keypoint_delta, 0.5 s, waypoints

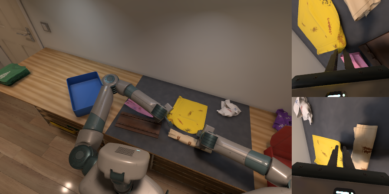R 381 882 497, 20 78 59, -42 61 -67, 16. L 179 886 646, 32 79 52, -68 58 -46, 20. Base. Camera 1820, 3 74 67, 100 -3 0

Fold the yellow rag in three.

R499452516505523473493522451 L492451510480520463489520484 B500500500
